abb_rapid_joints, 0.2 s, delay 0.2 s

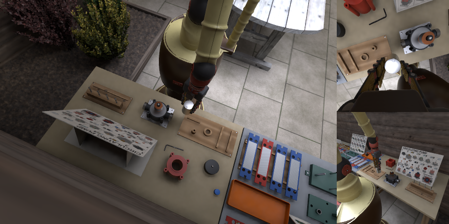R joints -18 -6 40 118 -1 28 33, 382 114 949, 0 -1 -100, -25 -97 0, 47. Torso joints 256. Base. Camera 827 124 1756, -41 -9 -91, -39 92 8
MoveAbsJ [-18.0,-6.0,39.7,118.3,-0.6,27.8,32.9], vmax, fine, tool0;
g_MoveTo 47.1;
Set_torso [256.2];
Set_base [0.0,0.0,0.0];

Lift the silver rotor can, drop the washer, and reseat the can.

MoveAbsJ [-22.5,-1.8,43.3,116.6,0.6,21.6,23.2], vmax, fine, tool0;
g_MoveTo 38.0;
